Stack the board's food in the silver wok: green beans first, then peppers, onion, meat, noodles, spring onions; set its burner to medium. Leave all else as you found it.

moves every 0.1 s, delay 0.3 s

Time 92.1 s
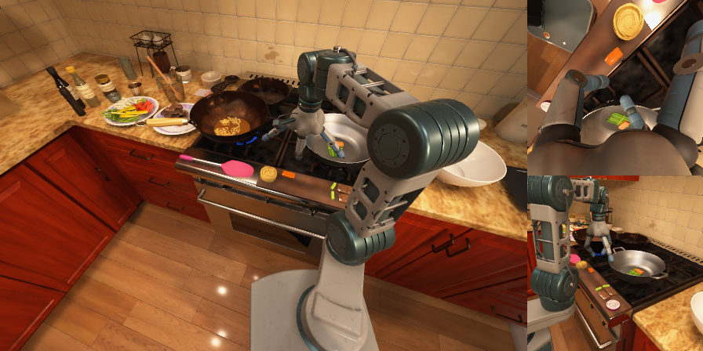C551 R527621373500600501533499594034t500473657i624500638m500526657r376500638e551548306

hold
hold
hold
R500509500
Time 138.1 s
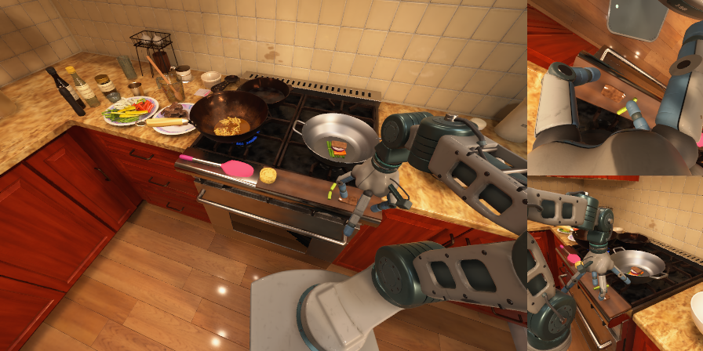C551 R569631333499600500412499548075t500452657i623500639m500545656r377500639e578550263

R500500500500500500500
hold
hold
R501505504t500498500m500502500
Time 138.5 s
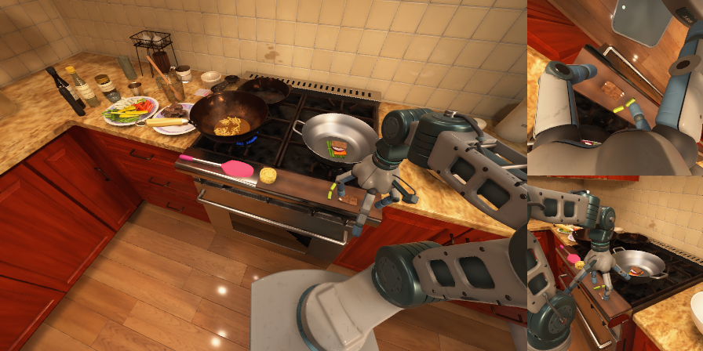C551 R570631334500600500408500539086t500448657i624500638m500552657r376500638e577550264

R501511508
R501516512500499500500t500498500
R500518513
R500518512
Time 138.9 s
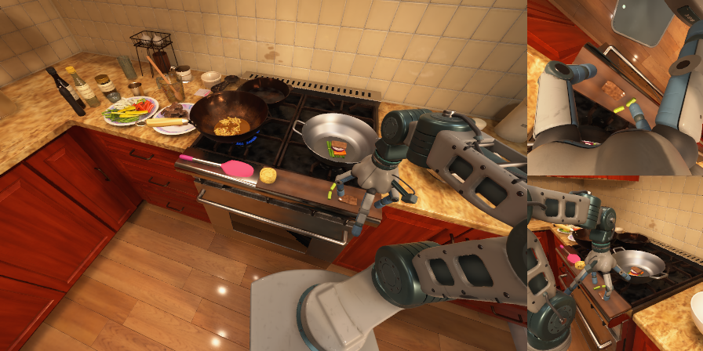C551 R570632336500600500408500539088t500447657i624500638m500553657r376500638e577550265

R500517510
R501514506
R501510503
R500505501
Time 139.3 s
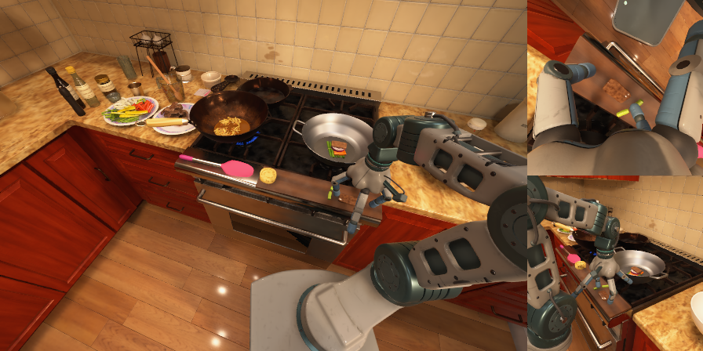C551 R570639340500600500408500538090t500445657i624500638m500554657r376500638e576549272

hold
hold
Rt500505500m500495500
hold
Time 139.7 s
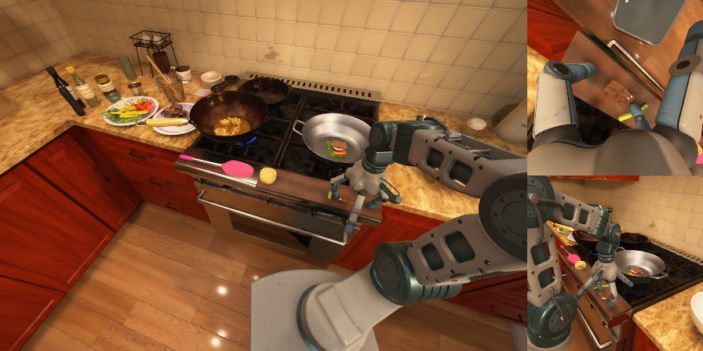C551 R570643342500600500408500538090t500445657i624500638m500554657r376500638e576548276

Rt500505500
Rt500505500m500496500
Rt500505500m500496500
Rt500505500m500496500
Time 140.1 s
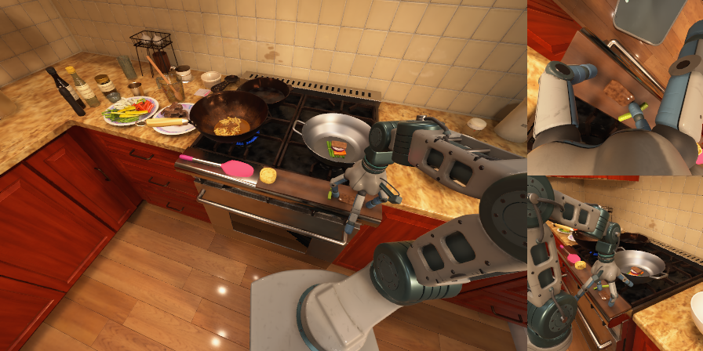C551 R570643342500600500408500538083t500449657i624500638m500550657r376500638e576548276

Rt500505500m500496500
R500501500t500505500m500496500
Rt500505500m500496500
Rt500505500m500496500
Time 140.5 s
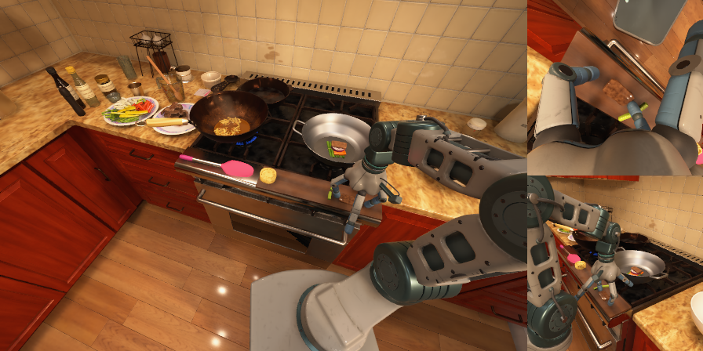C551 R570643342500600500408500538074t500453657i624500638m500546657r376500638e576548276

Rt500505500m500496500
Rt500505500m500496500
Rt500505500m500496500
Rt500505500m500496500
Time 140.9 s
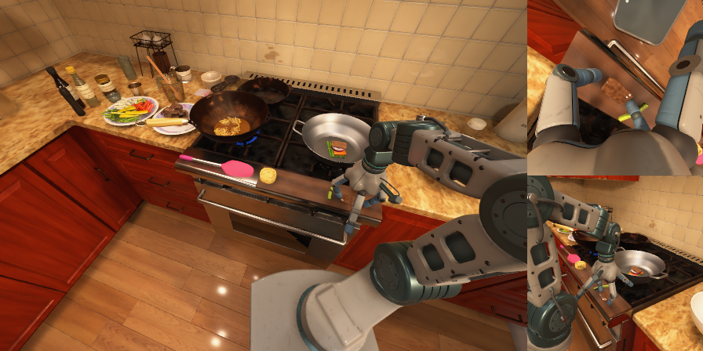C551 R570643342500600500408500538065t500458657i624500638m500542657r376500638e576549276

Rt500505500m500496500
Rt500505500m500501500
Rt500505500
Rt500502499i499500501m500496499r501500501
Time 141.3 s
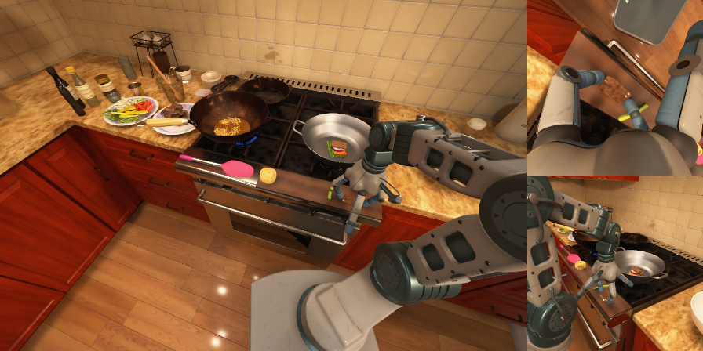C551 R570643342500600500408500538056t500463658i624500638m500537657r376500638e576548276

Ri497500503r503500502
Rt500501499i496500503r504500503
Ri496500503r505500504
Ri496500503m500497500r505500504
